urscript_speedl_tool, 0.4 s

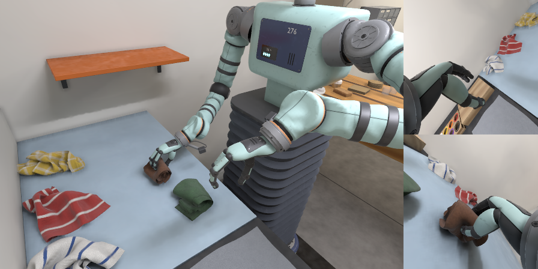R -135 570 673, -39 89 -24, -76 -45 -47, 17, tips 13 22 104, 18 52 105, 3 53 105. L 68 347 374, -24 97 -8, 91 25 32, 52, tips 12 -7 105, 18 -71 106, 4 -72 105. Base. Camera 1414, 2 53 85, 100 -3 0

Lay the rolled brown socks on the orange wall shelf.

speedl(in_tool([-0.015, 0.051, -0.098, 0.16, -0.04, 0.08]), a=5) # right
rq_move(247) # right
set_thumb([0.000, 0.000, 0.000]) # right
set_index([0.000, 0.000, 0.000]) # right
set_middle([0.000, 0.000, 0.000]) # right
speedl(in_tool([0.000, 0.000, 0.000, 0.00, 0.00, 0.00]), a=5) # left
rq_move(90) # left
set_thumb([0.000, 0.000, 0.000]) # left
set_index([0.000, 0.000, 0.000]) # left
set_middle([0.000, 0.000, 0.000]) # left
set_base([0.000, 0.000, 0.000])
